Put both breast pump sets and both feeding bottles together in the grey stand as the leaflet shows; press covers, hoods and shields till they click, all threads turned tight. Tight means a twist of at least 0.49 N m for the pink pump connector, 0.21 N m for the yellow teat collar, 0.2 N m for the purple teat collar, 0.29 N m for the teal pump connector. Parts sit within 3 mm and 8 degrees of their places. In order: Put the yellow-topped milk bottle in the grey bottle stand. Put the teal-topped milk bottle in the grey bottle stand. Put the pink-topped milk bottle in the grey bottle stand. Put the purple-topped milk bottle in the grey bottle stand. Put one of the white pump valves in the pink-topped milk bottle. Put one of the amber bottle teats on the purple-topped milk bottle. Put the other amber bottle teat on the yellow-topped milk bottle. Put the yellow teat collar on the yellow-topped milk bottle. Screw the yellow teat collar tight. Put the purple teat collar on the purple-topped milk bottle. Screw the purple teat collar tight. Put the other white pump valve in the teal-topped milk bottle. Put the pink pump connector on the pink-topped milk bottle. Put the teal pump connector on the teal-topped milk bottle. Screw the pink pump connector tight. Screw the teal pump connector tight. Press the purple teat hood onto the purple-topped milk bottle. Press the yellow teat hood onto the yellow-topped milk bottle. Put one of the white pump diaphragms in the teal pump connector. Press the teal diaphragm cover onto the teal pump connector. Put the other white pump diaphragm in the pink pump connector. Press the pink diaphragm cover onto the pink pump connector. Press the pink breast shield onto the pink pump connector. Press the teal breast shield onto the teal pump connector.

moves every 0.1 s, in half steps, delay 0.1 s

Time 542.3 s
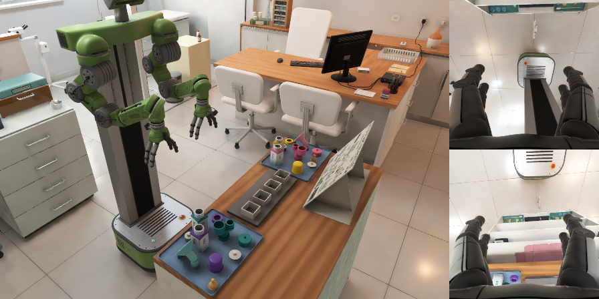C533 R424705557500600500562500579126t518426647i518574647m482574647r482426647e359670589 L468705615500600500438500421126t518574647i518426647m482426647r482574647e419669669

hold
R507498496 L500500502
R521498489
R541496469
R559494445
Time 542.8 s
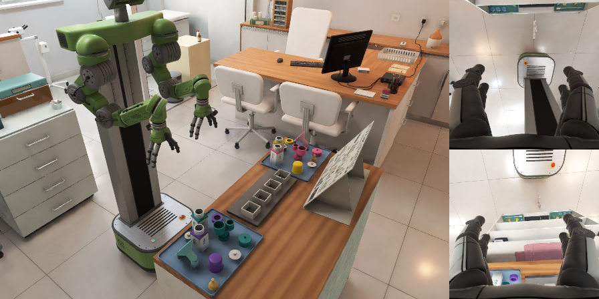C533 R427705556500600501562500579126t518426647i518574647m482574647r482426647e362670588 L468705616500600500438500421126t518574647i518426647m482426647r482574647e419669669

R562488417
R553480396
R539476392 L498498500
R531478403
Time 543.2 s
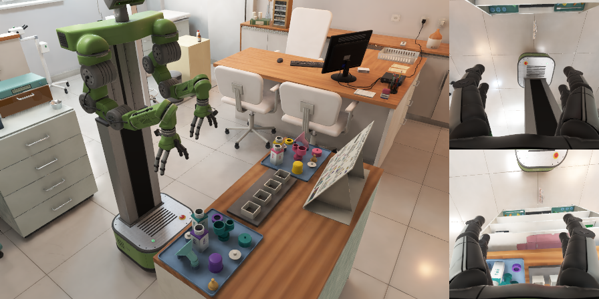C533 R439702537499600501562499579126t518426647i518574647m482574647r482426647e377667578 L468705616500600500438500421126t518574647i518426647m482426647r482574647e419669669

R520482427
R512488453
R506492477
hold
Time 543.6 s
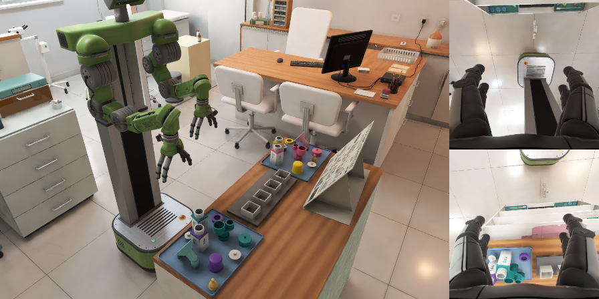C533 R443700523499600501562499579126t518426647i518574647m482574647r482426647e387663568 L468705615500600500438500421126t518574647i518426647m482426647r482574647e419669669

hold
hold
hold
hold
R498500501
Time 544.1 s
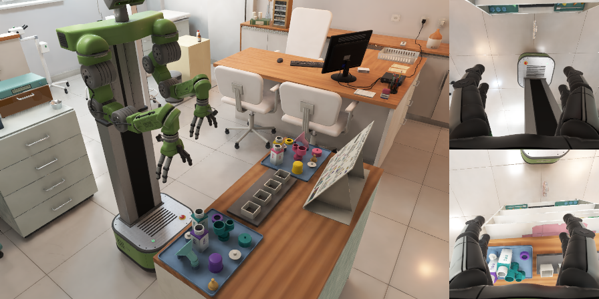C533 R444699523500600500562500579126t518426647i518574647m482574647r482426647e387663568 L468705615500600500438500421126t518574647i518426647m482426647r482574647e419669669

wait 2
R498498501
B502497502
B508491505
B516482511
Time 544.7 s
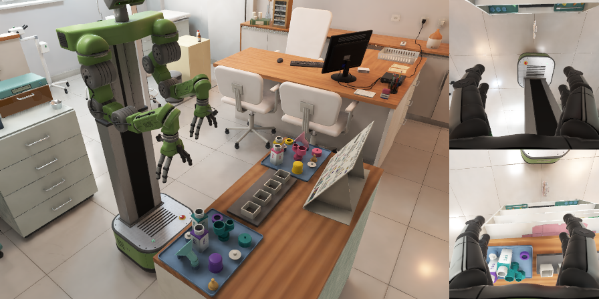C533 R444699522500600500561500579126t518426647i518574647m482574647r482426647e387663567 L468705615500600500438500421126t518574647i518426647m482426647r482574647e419669668

B524473516
B531464521
B537458524
B541454528
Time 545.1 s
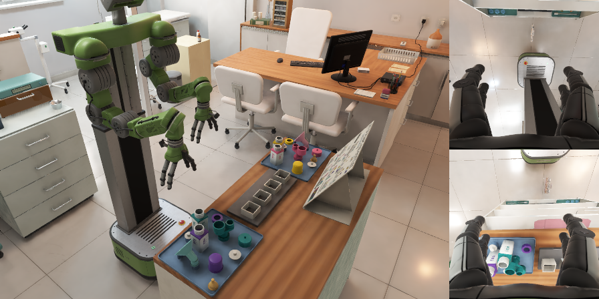C533 R451699510500600500557500582126t518426647i518574647m482574647r482426647e391663554 L470705604500600500443500418126t518574647i518426647m482426647r482574647e419669656

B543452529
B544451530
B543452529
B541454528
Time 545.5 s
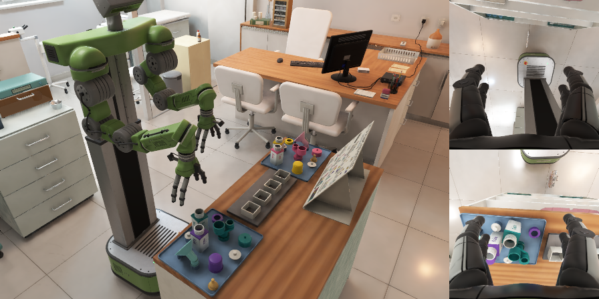C533 R464699488500600501550500587126t518426647i518574647m482574647r482426647e401663528 L475705584500600500450500413126t518574647i518426647m482426647r482574647e419669633

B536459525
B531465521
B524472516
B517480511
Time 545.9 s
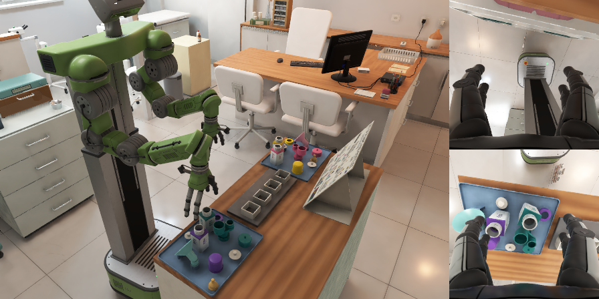C533 R476700472500600501544499590126t518426647i518574647m482574647r482426647e410663507 L481705568500600500456500410126t518574647i518426647m482426647r482574647e421669613

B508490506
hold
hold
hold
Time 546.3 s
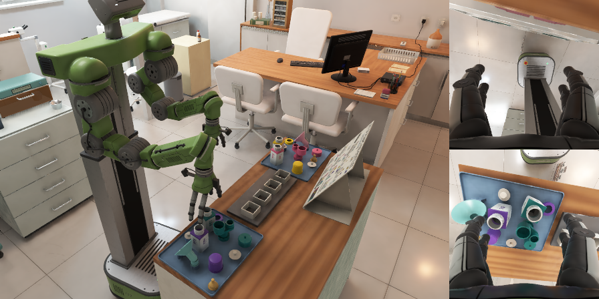C533 R479699469500600501542500591126t518426647i518574647m482574647r482426647e413663501 L482705565500600500457500410126t518574647i518426647m482426647r482574647e422669607

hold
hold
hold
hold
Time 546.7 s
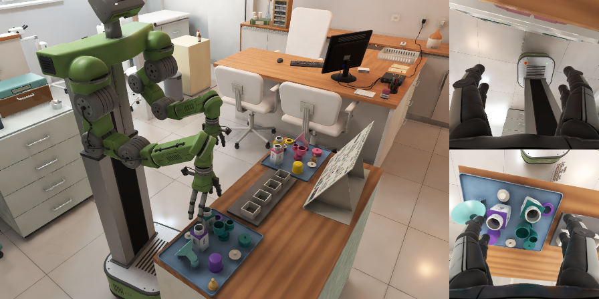C533 R479699470500600500542500591126t518426647i518574647m482574647r482426647e414663501 L482705566500600500457500410126t518574647i518426647m482426647r482574647e422669607

hold
hold
hold
R493502504500510500500t500503500i500497500m500497500r500503500 L512500493500496500500t500497500i500503500m500503500r500496500
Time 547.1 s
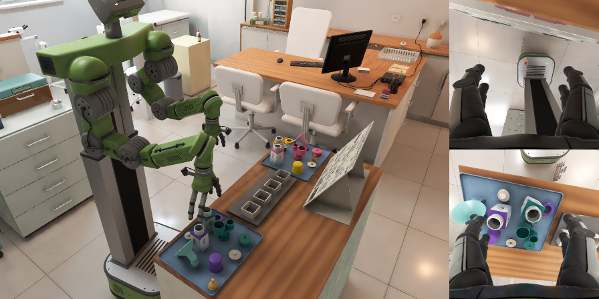C533 R479699470500600500542500591126t518426647i518574647m482574647r482426647e414663501 L482705566500600500457500410126t518574647i518426647m482426647r482574647e422669607

R484508508500524500500t500509500i500491500m500491500r500509500 L529500483500490500500t500491500i500509500m500509500r500491500
R474514514500544500500t500512500i500488500m500488500r500512500e474514514 L556498483500478500500t500488500i500512500m500512500r500488500
R468516519500556500500t500510500i500489500m500489500r500511500 L578498493500468500500t500489500i500511500m500511500r500489500
R471514517500546500500t500508500i500489500m500489500r500511500 L596496522499458498500t500492500i500511500m500511500r500489500
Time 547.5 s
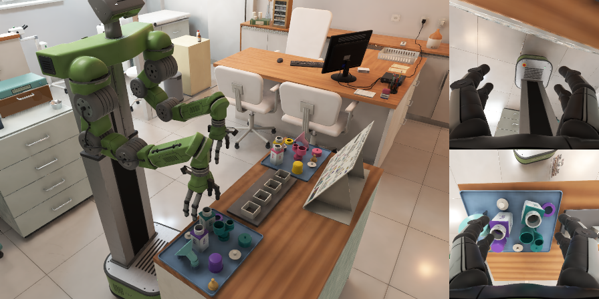C533 R475701472500600500562500578111t518436647i518563647m482563647r482437647e411665502 L490705563499600500468500405112t518564647i518436647m482436647r482564647e428669603

R481510512500528500500t500506500i500489500m500489500r500511500 L605494551499448498500t500494500i500511500m500511500r500489500
R490504506500514500500t500505500i500489500m500489500r500511500 L609496568500440498500t500495500i500511500m500511500r500489500
R497500503500504502500t500506500i500489500m500489500r500511500 L608496572500436498500t500495500i500511500m500511500r500489500
Rt500507500i500489500m500489500r500511500 L608496572501434496500t500493500i500511500m500511500r500489500e580490501
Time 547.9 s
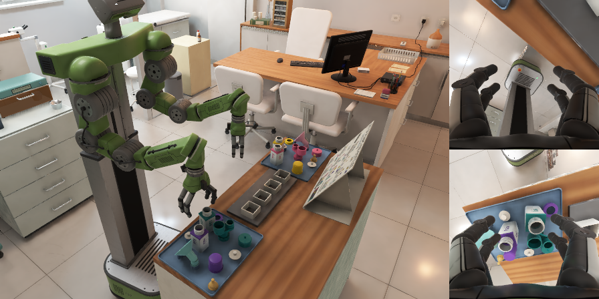C533 R472703474500600500576500565091t518444647i518551647m482551647r482449647e406668504 L513705573498600500506500400091t518556647i518449647m482449647r482551647e443669598

Rt500508500i500490500m500490500r500510500 L608494572501434496500t500492500i500511500m500511500r500490500e581478508
Rt500508500i500496500m500496500r500504500 L606494572501434496500t500491500i500505500m500505500r500495500e583472513
R496500501t500509500i500496500m500496500r500504500 L606494572501434496500t500491500i500504500m500504500r500496500e587476516
Rt500509500 L606496572501438496500t500492500e588478518
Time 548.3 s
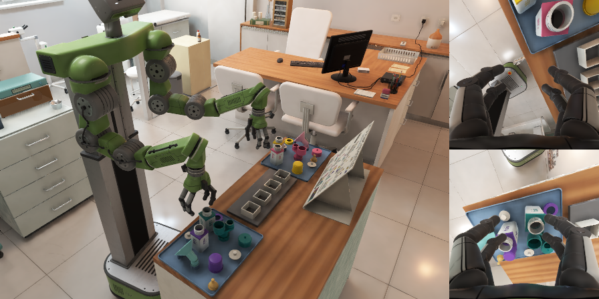C533 R472703474500600500576500565072t518454647i518541647m482541647r482459647e407668504 L536704588498600500552501415071t518546647i518459647m482459647r482541647e461664599

Rt500505499i500486498m500486498r500514498 L604496569501444496500t500496499i500514498m500514498r500486498
Rt500501500i500499500m500499500r500501500 L594494563501454496500t500499500i500501500m500501500r500499500
Rt500501500 L578494552501464494500t500499500
L552496538501476494500
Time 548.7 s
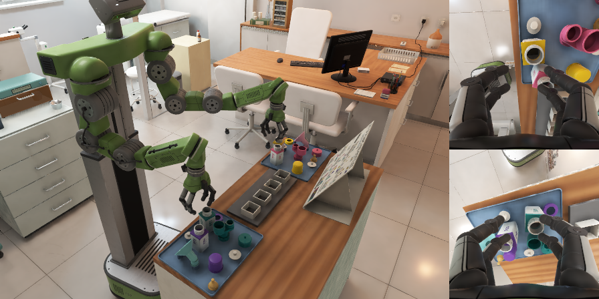C533 R472703474500600500576500565059t518460647i518534646m482534646r482466646e406668505 L557704602498600500580502440059t518541647i518466646m482466646r482534646e481658603

Ri500503500m500503500r500497500 L532496522501486496500
L512496511t500499500
L501496502
hold
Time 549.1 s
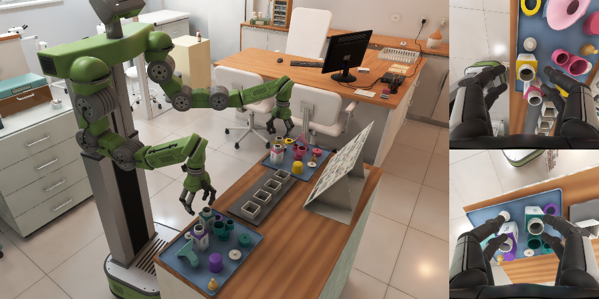C533 R472703474500600500576500565062t518461647i518539647m482539647r482461647e406668505 L563703606499600500585501448062t518539647i518461647m482461647r482539647e488655606

hold
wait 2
L496496499
R496498499
hold
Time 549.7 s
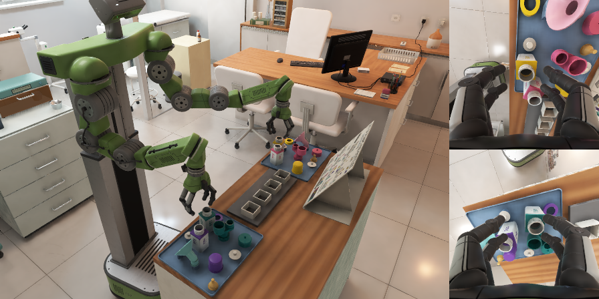C533 R472703474500600500576500565062t518461647i518539647m482539647r482461647e406668505 L563703606500600500585500447062t518539647i518461647m482461647r482539647e488656606

L496498499
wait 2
R514500501500502498500e511492497 L499502496
R528500505e522490495 L500508494
R533502506500504500500e526492494 L500516492
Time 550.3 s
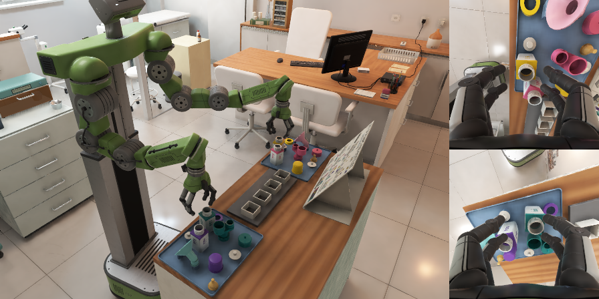C533 R473703474500600500576500565062t518461647i518539647m482539647r482461647e407667504 L563703606500600500585500447062t518539647i518461647m482461647r482539647e488656606

R528502505 L500524494
R516498504 L499530496
R503498503 L496534499499498498500
L496534501
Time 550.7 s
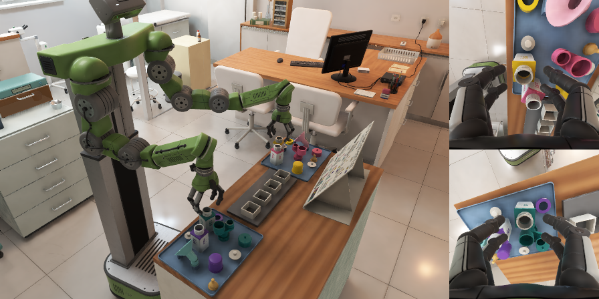C533 R479704475499600500577500564062t518461647i518539647m482539647r482461647e412666503 L564709604500600500585500447062t518539647i518461647m482461647r482539647e488658605

L496530501
L496522499500500500500
L496514499
L498506500
